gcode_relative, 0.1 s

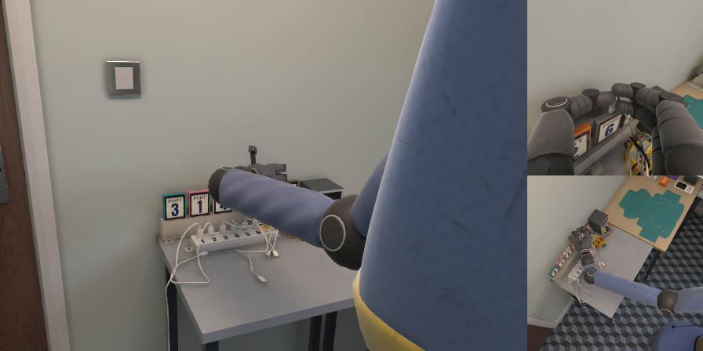R 983 -601 176, 47 -86 -19, -86 -50 12, 0, tips 0 -11 158, 15 4 158, -15 11 161. Base. Camera 48 349 602, 67 -67 -31, -70 -72 4

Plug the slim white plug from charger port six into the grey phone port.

G91 G1 X0.6 Y-0.4 Z0.0 A0.0 B0.0 C0.0 S0.1
